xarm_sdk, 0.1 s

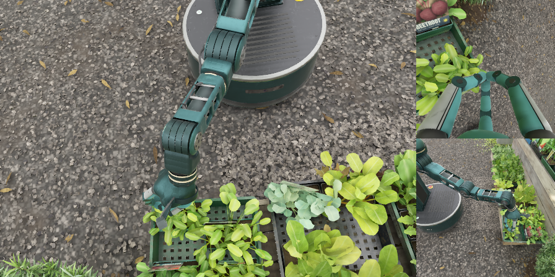R 669 -368 380, 1 -58 -82, -85 -43 30, 0, tips 0 -7 153, 7 4 153, -8 5 153. Camera 875 -201 1143, -42 -2 -91, 12 99 -8
arm.set_servo_cartesian([668.7, -368.2, 380.0, 160.0, -29.8, -52.7])
arm.set_gripper_position(0)
arm.move_thumb(0.0, -6.7, 153.0)
arm.move_index(7.4, 4.2, 152.6)
arm.move_middle(-8.1, 4.7, 152.7)

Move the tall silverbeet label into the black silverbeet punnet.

arm.set_servo_cartesian([668.7, -368.2, 394.9, 160.0, -29.8, -52.8])
arm.move_thumb(0.0, 0.1, 149.7)
arm.move_index(0.3, 0.8, 148.7)
arm.move_middle(-1.0, 0.8, 148.3)
